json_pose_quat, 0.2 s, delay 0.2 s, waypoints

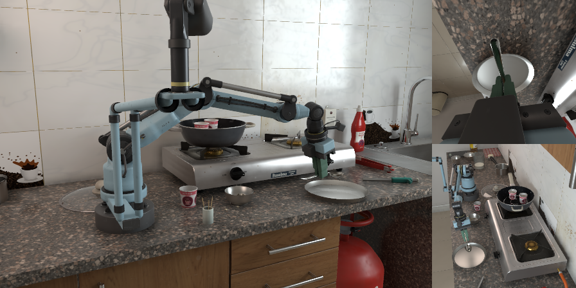R 613 -76 895, 29 10 -95, -10 99 8, 7. Camera -222 -1024 1245, 43 88 -21, 90 -44 0
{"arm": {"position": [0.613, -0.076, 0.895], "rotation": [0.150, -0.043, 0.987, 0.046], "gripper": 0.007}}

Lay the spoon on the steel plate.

{"arm": {"position": [0.646, -0.072, 0.848], "rotation": [0.156, -0.023, 0.987, 0.039], "gripper": 0.006}}
